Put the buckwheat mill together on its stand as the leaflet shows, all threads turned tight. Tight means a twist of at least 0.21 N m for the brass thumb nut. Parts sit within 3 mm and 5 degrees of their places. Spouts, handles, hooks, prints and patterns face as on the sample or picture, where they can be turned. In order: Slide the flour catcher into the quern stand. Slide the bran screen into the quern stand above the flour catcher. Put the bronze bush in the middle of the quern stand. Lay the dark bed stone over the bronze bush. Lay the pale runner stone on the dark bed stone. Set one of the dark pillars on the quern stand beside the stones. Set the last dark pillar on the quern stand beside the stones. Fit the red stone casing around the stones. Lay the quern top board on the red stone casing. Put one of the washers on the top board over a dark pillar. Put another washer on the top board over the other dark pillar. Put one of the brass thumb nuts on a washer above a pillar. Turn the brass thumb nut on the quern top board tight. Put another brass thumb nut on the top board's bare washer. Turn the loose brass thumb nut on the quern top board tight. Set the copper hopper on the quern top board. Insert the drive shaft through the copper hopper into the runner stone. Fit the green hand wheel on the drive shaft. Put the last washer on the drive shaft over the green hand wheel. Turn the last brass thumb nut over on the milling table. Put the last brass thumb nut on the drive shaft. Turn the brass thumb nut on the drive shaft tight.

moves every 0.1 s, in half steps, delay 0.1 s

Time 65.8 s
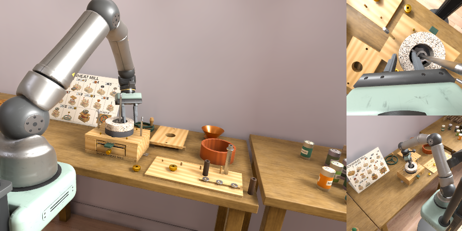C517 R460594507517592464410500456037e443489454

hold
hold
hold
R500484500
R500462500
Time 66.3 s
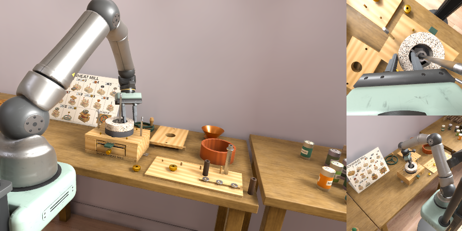C517 R460594507517592464410499456037e443489454

R500438500503502502500
R504424498507504504500
R523424486510506504500
R544436476511506505497
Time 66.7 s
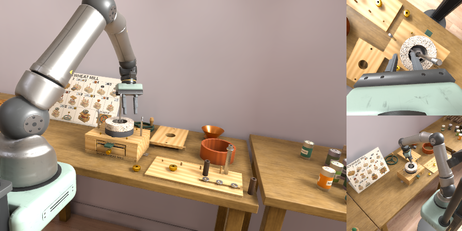C517 R461580507514593467410499457037e440482445

R566462463510506506500
R578486455508506505500
R583502451508506503500
R586506450509506501500
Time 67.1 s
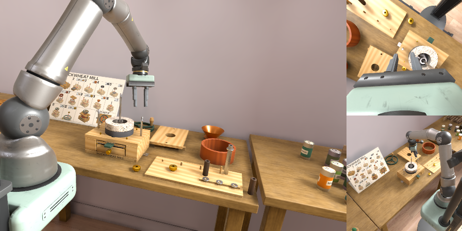C517 R476573498509596474408499462034e443478435

R586510450510506504500
R585514452510506504500e534502469
R585522452508506503500e537506471
R582528452508504503500
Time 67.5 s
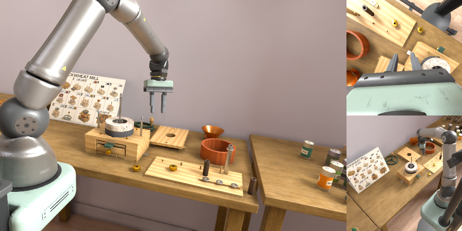C517 R495576487506598481406499466034e450478429

R578534455511504502500
R577540456511506502500
R576546458508506503500
R574550457508504503500
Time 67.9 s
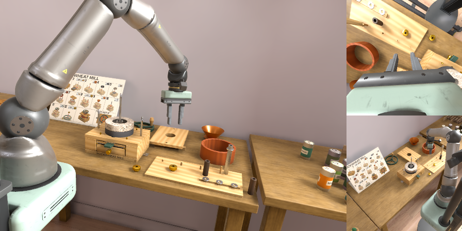C517 R512584477503599487405499470034e459482425

R573550456511504502500
R572550458511506502500
R571550462509506501500
R565546465507504500500
